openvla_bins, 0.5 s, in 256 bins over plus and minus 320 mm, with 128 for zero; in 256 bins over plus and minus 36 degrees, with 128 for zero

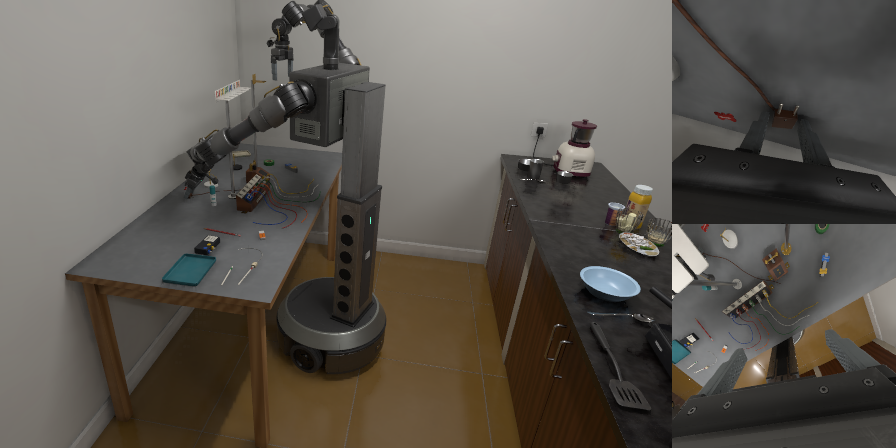R -245 -681 2133, -4 89 45, 49 -38 78, 110. L -706 -146 2226, -50 67 54, -20 53 -83, 41. Base. Camera 1689, 4 -89 -45

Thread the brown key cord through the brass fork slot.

128 128 128 128 128 128 255 128 129 129 128 128 128 3 128 128 128
